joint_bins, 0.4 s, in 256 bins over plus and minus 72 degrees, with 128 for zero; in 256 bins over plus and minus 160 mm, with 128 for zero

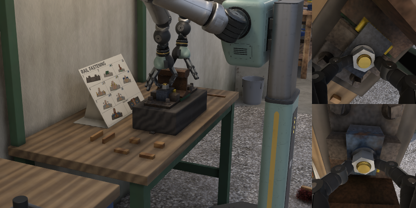R joints 109 34 -112 127 -61 5 -7, 406 -84 199, -1 18 -98, -99 -15 -2, 28, tips 0 -24 144, 23 87 141, 0 22 146, -23 88 141. L joints 120 30 -127 129 -48 7 -139, 406 91 198, 0 -18 -98, -80 -59 10, 28, tips 0 24 144, 23 -84 143, 0 -22 146, -23 -85 142. Torso joints 730. Base. Camera -433 2006 752, 40 -87 -30, -91 -42 0

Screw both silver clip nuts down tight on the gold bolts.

130 127 125 128 130 129 89 63 128 124 129 128 129 128 128 132 129 128 129 128 126 130 131 128 125 127 167 63 128 132 129 128 127 127 128 122 128 128 127 127 128 128 128 128
